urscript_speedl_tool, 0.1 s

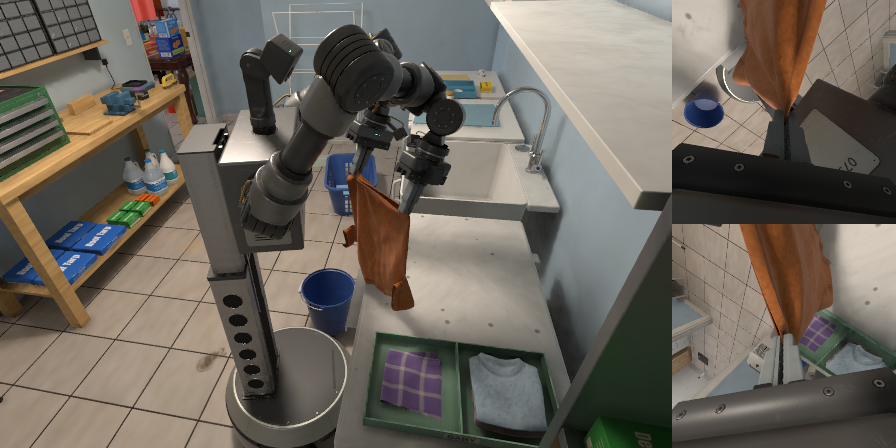R 134 492 735, -37 91 -20, 80 42 43, 2. L 33 493 920, -37 91 -20, -80 -42 -43, 3. Base. Camera 1713, -3 58 81, 100 4 0

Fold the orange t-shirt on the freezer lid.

speedl(in_tool([0.003, 0.074, 0.060, 0.00, 0.00, 0.00]), a=5) # right
rq_move(255) # right
speedl(in_tool([-0.001, -0.072, 0.061, 0.00, 0.00, 0.00]), a=5) # left
rq_move(255) # left
set_base([0.000, 0.000, 0.00])
